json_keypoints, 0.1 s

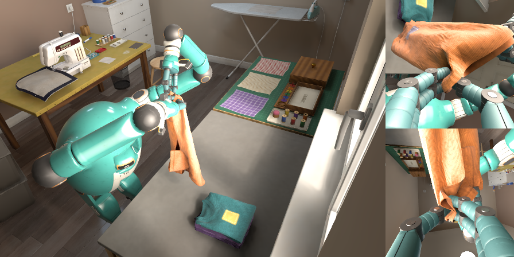R 434 23 545, -22 90 -38, -97 -24 1, 0, tips 0 -6 146, 12 4 148, -12 5 147. L 352 89 513, 23 -63 -74, 16 -72 67, 0, tips 0 5 142, 12 -7 145, -12 -7 145. Base. Camera 905 -628 1066, -42 66 -62, 86 50 -5
{"right": {"points": [460.3, -84.6, 590.5, 443.2, 25.6, 545.0, 423.8, 20.9, 545.3], "thumb": [0.0, -5.7, 146.1], "index": [11.5, 3.7, 147.7], "middle": [-11.5, 4.6, 147.5]}, "left": {"points": [324.4, 164.7, 601.8, 353.6, 81.3, 520.0, 350.3, 95.8, 506.6], "thumb": [0.0, 4.9, 142.3], "index": [11.5, -7.4, 145.5], "middle": [-11.5, -7.3, 144.9]}, "base": [0.0, 0.0, 0.000]}

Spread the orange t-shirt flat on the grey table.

{"right": {"points": [436.5, -86.1, 612.3, 425.9, 23.0, 562.3, 406.2, 19.3, 562.5], "thumb": [0.0, 18.4, 132.1], "index": [11.5, -16.9, 136.4], "middle": [-11.5, -14.4, 137.2]}, "left": {"points": [322.9, 171.1, 597.3, 352.0, 87.8, 515.3, 348.7, 102.2, 501.9], "thumb": [0.0, -9.8, 134.2], "index": [11.5, 6.3, 139.1], "middle": [-11.5, 5.1, 138.7]}, "base": [0.0, -0.1, 0.000]}
